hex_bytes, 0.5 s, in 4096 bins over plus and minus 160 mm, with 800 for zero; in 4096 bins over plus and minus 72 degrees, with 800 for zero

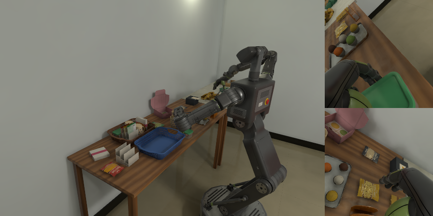R 522 515 1813, 0 100 0, -66 0 75, 96, tips 15 -12 123, 21 106 124, 4 106 125, -13 107 122, -28 104 102. L 209 774 1513, -1 100 1, -63 0 -78, 72, tips 15 -2 125, 23 -88 126, 6 -88 125, -9 -40 62, -21 -40 56. Base. Camera 830, 1 36 93, 100 -2 0

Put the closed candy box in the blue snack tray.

8008008008008008000008008008008008008008008008008008008008008008007FF80279A80080080068180A80F7F88097F47FF8008008007FE7F67D47F67F47E6800800800
